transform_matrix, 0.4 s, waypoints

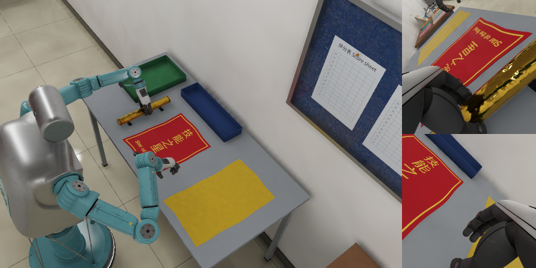R 512 -214 881, 0 0 -100, 100 1 0, 40, tips 15 20 124, 21 74 125, 4 75 125. L 632 240 820, -1 0 -100, -7 100 0, 32, tips 15 -22 124, 21 -69 125, 4 -69 125. Base. Camera 59 -1062 2324, 38 51 -77, 84 -55 5
right matrix: -0.010 1.000 -0.003 0.512 1.000 0.010 -0.001 -0.214 -0.001 -0.003 -1.000 0.881; gripper: 0.040; thumb: 0.015 0.020 0.124; index: 0.021 0.074 0.125; middle: 0.004 0.075 0.125
left matrix: -0.998 -0.067 -0.006 0.632 -0.067 0.998 0.004 0.240 0.006 0.005 -1.000 0.820; gripper: 0.032; thumb: 0.015 -0.022 0.124; index: 0.021 -0.069 0.125; middle: 0.004 -0.069 0.125
base: 0.000 0.000 0.000

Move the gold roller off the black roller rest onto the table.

right matrix: -0.010 1.000 -0.002 0.512 1.000 0.010 -0.001 -0.214 -0.001 -0.002 -1.000 0.882; thumb: 0.015 0.019 0.124; index: 0.021 0.075 0.125
left matrix: -0.867 -0.499 -0.004 0.621 -0.499 0.867 0.004 0.169 0.002 0.005 -1.000 0.846; gripper: 0.017; thumb: 0.016 -0.042 0.119; index: 0.020 -0.055 0.122; middle: 0.004 -0.063 0.123
